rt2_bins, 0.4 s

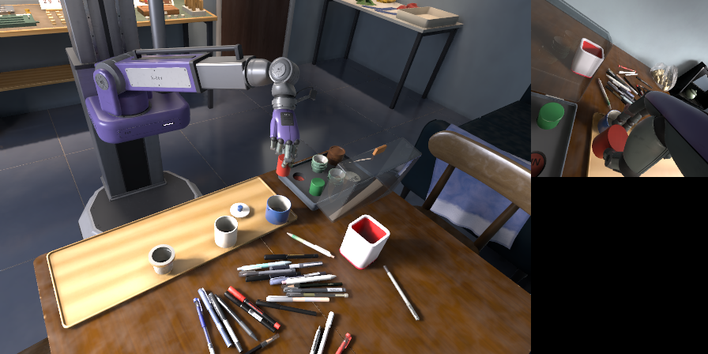R 665 274 142, 0 -1 -100, 91 -42 0, 34, tips 16 23 122, 24 70 123, 5 72 123, -8 29 63, -17 31 56. Base. Camera 1216 -217 682, -61 47 -64, 54 84 10

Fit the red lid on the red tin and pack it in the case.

0 111 190 100 129 127 143 205 128 128 128 128 128 128 128 128 128 128 128 128 128 128 128 128 128 128
